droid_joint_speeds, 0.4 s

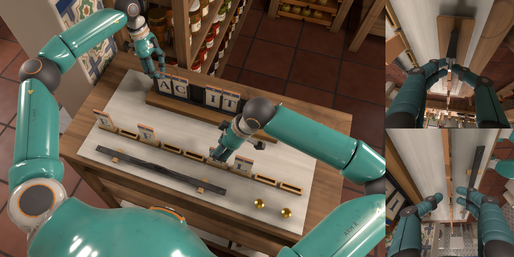R joints 104 63 -67 119 101 -73 -100, 419 -47 149, 0 34 -94, -100 -1 0, 26, tips 0 -22 145, 12 21 147, -12 21 146. L joints 107 61 -74 63 -63 88 26, 608 223 158, -8 -35 -93, 100 0 -9, 7, tips 0 14 146, 12 -11 147, -12 -11 147. Torso joints 417. Base. Camera 27 -136 941, 46 20 -86, 36 -93 -2

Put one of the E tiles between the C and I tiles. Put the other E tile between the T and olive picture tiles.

[0.00, 0.00, 0.00, 0.00, 0.00, 0.00, 0.00, 0.80, 0.000, 0.000, 0.000, 0.000, 0.000, 0.000, 0.000, 0.000, 0.000, 0.10, 0.03, 0.03, -0.01, 0.02, 0.12, 0.03, 0.79, 0.000, 0.020, 0.000, 0.000, -0.021, 0.000, 0.000, -0.018, 0.001, 0.000, 0.000, 0.000, 0.000]
